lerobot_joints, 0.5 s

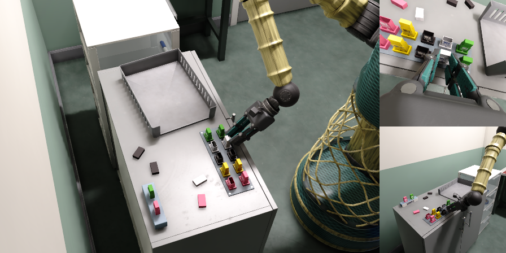R joints 132 39 28 137 -140 -67 131, 655 -258 45, 69 -25 -68, -35 -94 -2, 23. Torso joints 532. Base. Camera 1398 350 1264, -41 -47 -78, -77 64 2
{"j1.pos": 132.3, "j2.pos": 38.9, "j3.pos": 27.7, "j4.pos": 137.2, "j5.pos": -139.8, "j6.pos": -67.0, "j7.pos": 130.9, "grip.pos": 20, "t1.pos": 532.5, "forward.pos": 0.0, "left.pos": 0.0, "turn_left.pos": 0.0}

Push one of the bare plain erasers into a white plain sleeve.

{"j1.pos": 133.4, "j2.pos": 39.3, "j3.pos": 27.7, "j4.pos": 136.9, "j5.pos": -137.7, "j6.pos": -65.4, "j7.pos": 129.5, "grip.pos": 32, "t1.pos": 532.1, "forward.pos": 0.1, "left.pos": 0.0, "turn_left.pos": 0.0}
